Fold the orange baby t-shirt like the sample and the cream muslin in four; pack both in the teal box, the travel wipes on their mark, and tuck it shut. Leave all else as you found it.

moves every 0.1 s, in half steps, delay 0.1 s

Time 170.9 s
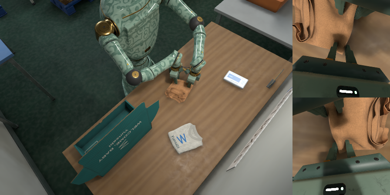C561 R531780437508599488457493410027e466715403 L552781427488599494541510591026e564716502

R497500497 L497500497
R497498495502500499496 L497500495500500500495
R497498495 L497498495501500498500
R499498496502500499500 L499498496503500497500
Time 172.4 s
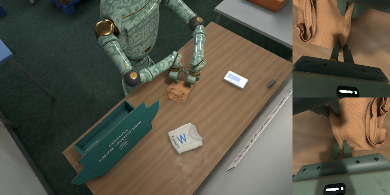C561 R530778435509599491458495409015e463714402 L551779426488599495541509590015e563715500

R499492498506500498496 L498490499509500496496
R498492499504500499500 L498490499509500496500
R498492499503500497497 L498490499507502496497
R498494499 L499492498
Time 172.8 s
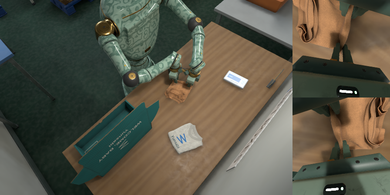C561 R530777435511599494458499409012e462714400 L551777425491600501542503591011e560713496

R498496499500500500497 L499494496502500499497
R498498499 L497496497
R498498499 L497496497
R498498499
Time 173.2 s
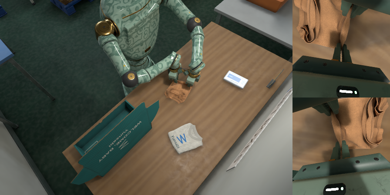C561 R529776434511599495458500409008e461713400 L550776424491600504542500591007e558712494

R500496500 L500496500
R500496500 L501496502
R500494500 L501494502
L498496501
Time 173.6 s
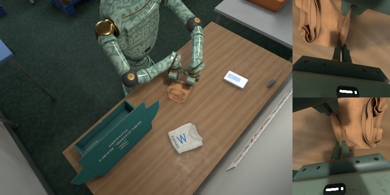C561 R529775434511599495458500409008e460713399 L550775424491600504542500591007e558711494

hold
hold
hold
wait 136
R498490499 L498490499
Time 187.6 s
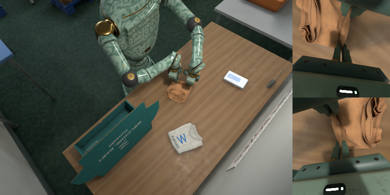C561 R529775434511599495458500409008e460713399 L550775424492600504542500591007e558711494

R497480495 L497480495
R495468489 L493468489499500498500
R492458486 L492458486
R491450482 L492448484
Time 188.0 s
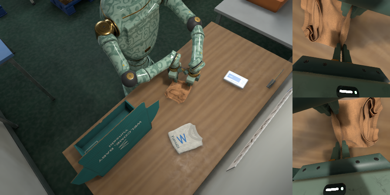C561 R529771432511599495458500409008e460710398 L549771423492600503542500591007e558709493

R491442482 L489442482
R491438482 L489438480
R492440484 L490440484
R492438486 L491438488
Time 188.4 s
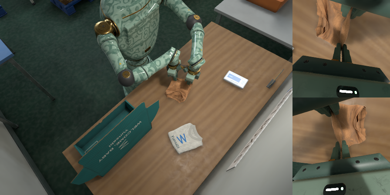C561 R527761429511599495458500409008e457702395 L548761419492600503542500591007e556702489

R494436491500498500500 L494436491e495454487
R493434496500494500500 L495436497502494499500e498452494
R491434498501490502500 L495434505500488500500e509460502
R490442501501484502500 L493442514500484500500
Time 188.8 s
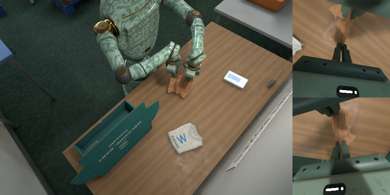C561 R525746426512599495460500408008e455693393 L546746417492600504540500592007e555693487

R489452505500480500500 L493450520500482500500
R487462505500478500500e491490496 L494464524500478500500
R489472505500476500500 L492472525501476502500
R489478505500474500500 L493478527501474502500
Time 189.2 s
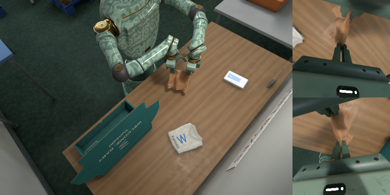C561 R523735426512599497473500404008e453688392 L545735420492600502527500596007e559687490

R489480507498474501500 L493478529502474501500
R489480507498474501500 L493480529502474501500
R489480507501474502500 L493480527501474502500
R491480506500474500500 L491482527500474500500
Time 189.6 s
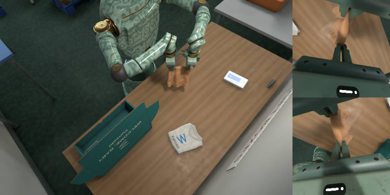C561 R521731427512599499492500400008e452687391 L543730426491600501508500600007e565683495

R491482506500474500500 L491482527500472500500
R491484506500474500500 L491484527501472502500
R491484506500474500500 L491484527501474502500
R493484506500474500500 L490484525501474502500
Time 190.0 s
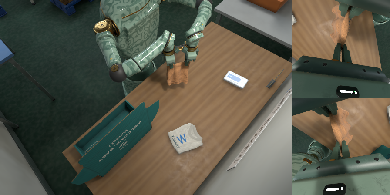C561 R519727429512599502512500401008e451686391 L541727431491600498488500599007e569679500

R493484506501474502500 L488484526501474502500
R493484506498474501500 L488484526501474502500
R496484507498472501500e504504501 L489484528500474500500
R496486507500474500500 L489484528500474500500
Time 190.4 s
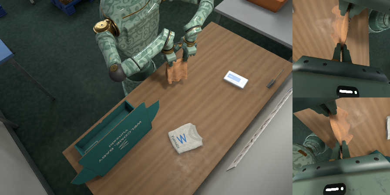C561 R518724430512599504531500405008e450685391 L539724437490599496469500595007e572675505

R496486507500474500500 L488486526501474502500
R494484508500474500500 L486484526501474502500
R496484509500474500500 L486484526500474500500
R496484509500474500500 L484486527500474500500
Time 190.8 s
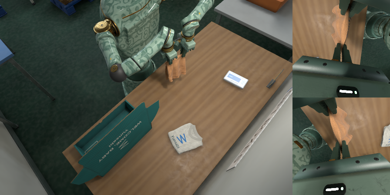C561 R517721431511599506549500413007e451686391 L537720442491599494451500587007e574670509

R496486507500474500500 L486486526501474502500
R496488507500476500500 L486486524501478502500
R498488507498480501500 L487488520500480500500
R498490507498484501500 L490492515500484500500
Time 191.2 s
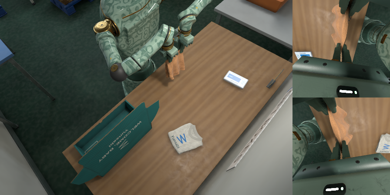C561 R516718433510599508565500424007e452685391 L533718448491599492436500577006e575665513

R498494507500490500500 L495494512500490500500
L498496507
R498498501500498500500
L498498501
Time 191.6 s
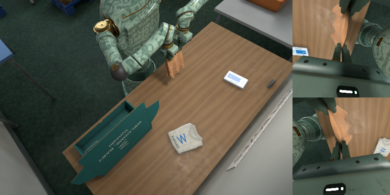C561 R516716434509599509571500429007e453684391 L532716450492599491429501571006e575663515

hold
hold
hold
hold
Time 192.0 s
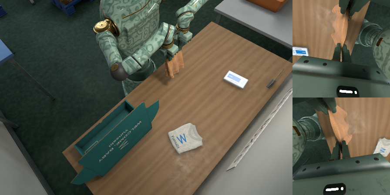C561 R516716434509599509571500429007e453684391 L532716450492599491430501571006e575663515

hold
hold
hold
hold
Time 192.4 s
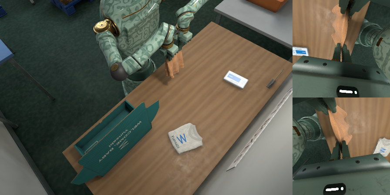C561 R516716434509599509571500429007e452684391 L532716450492599491430501571006e575663515

hold
hold
R493504506 L493504506
R487510514 L487510514502498499500
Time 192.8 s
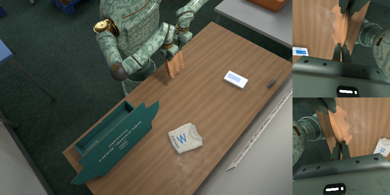C561 R516716434509599509571500429007e452684391 L532716450492599491430501571006e575663515

R479518522502500499500 L479516522
R472522528e491526496 L472522528503500497500
R467526533501500498500e488530495 L467528533505500495500
R463532539503500497500 L463532539505500495500
